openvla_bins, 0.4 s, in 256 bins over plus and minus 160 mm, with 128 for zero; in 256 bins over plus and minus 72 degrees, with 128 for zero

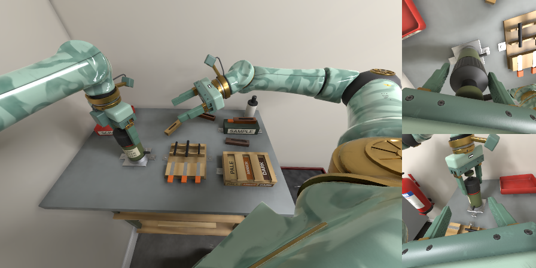R -64 -73 434, -90 44 1, -33 -69 65, 73. L -229 4 449, 0 68 73, 85 38 -36, 73. Base. Head -37 47. Camera 448, 0 -68 -73

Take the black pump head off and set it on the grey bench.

128 128 128 128 128 128 169 128 128 128 128 184 188 170 128 128 128 128 128
